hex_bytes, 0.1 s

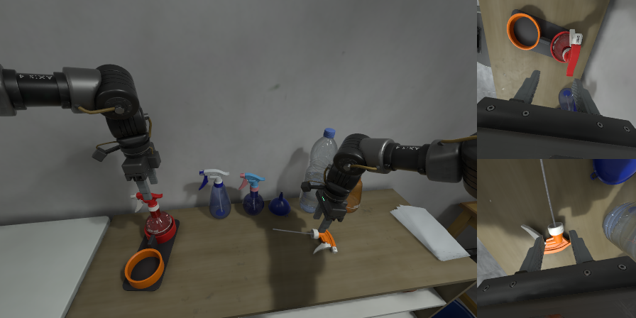R 270 554 447, -11 99 0, 2 0 100, 44. L -252 395 441, 2 100 1, -9 -1 100, 56. Camera 630, 0 56 83, 100 0 0

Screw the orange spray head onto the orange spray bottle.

8008008008008008009A37B47787868017D35787D2
